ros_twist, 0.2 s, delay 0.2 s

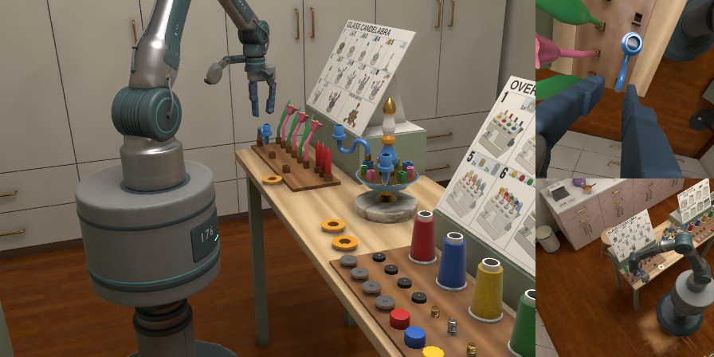R 118 508 893, 0 -1 -100, -80 -60 1, 29. Base. Camera 738 -1107 1330, -32 88 -36, 94 33 -5

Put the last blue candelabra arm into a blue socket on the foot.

twist: {linear: {x: -0.002, y: -0.002, z: -0.035}, angular: {x: 0.00, y: 0.00, z: 0.00}}
gripper: {position: 0.023}
cmd_vel: {linear: {x: 0.000, y: 0.000}, angular: {z: 0.00}}
